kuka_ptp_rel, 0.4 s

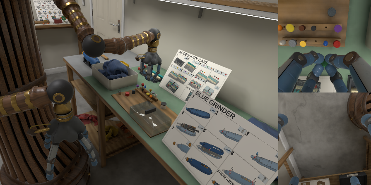R joints 86 37 -104 118 37 -104 -58, 503 -304 56, 0 0 -100, 0 100 0, 195, tips 0 -110 179, 109 0 179, 0 109 179, -109 0 179. L joints -36 56 93 103 -54 -97 -59, 610 406 110, 2 -6 -100, -99 -13 -1, 10, tips 0 15 179, 15 0 179, 0 -15 179, -15 0 179. Torso joints 456. Base. Camera 903 -734 663, -26 83 -50, 94 34 7

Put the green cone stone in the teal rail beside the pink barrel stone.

R: PTP_REL {A1 0.07, A2 0.05, A3 0.07, A4 0.11, A5 0.11, A6 -0.07, A7 -0.04}
L: PTP_REL {A1 10.85, A2 -0.02, A3 -4.55, A4 -2.34, A5 -1.65, A6 -1.95, A7 -6.02}
L: GRIP(0.0)
L: SET_thumb({thumb_x 0.0, thumb_y 0.7, thumb_z -0.6})
L: SET_index({index_x 1.5, index_y 0.1, index_z 0.4})
L: SET_middle({middle_x 0.6, middle_y -1.6, middle_z 0.5})
L: SET_ring({ring_x -1.0, ring_y 0.2, ring_z -0.2})
SET_torso({t1 -1.1})
